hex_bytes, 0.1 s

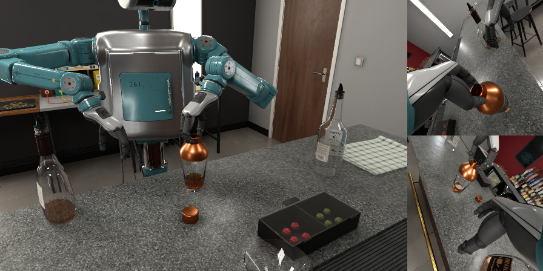R -272 366 789, 0 100 0, 86 0 -50, 85, tips 15 -3 125, 21 97 126, 4 96 126. L -30 322 791, -1 100 0, 63 1 78, 29, tips 14 -24 124, 18 -69 125, 3 -67 125. Base. Camera 496, 0 37 93, 100 0 0

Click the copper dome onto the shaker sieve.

8008008008008008001E5800800800800800800800800800800800800800800800DC9800800800800800800800800800800800800
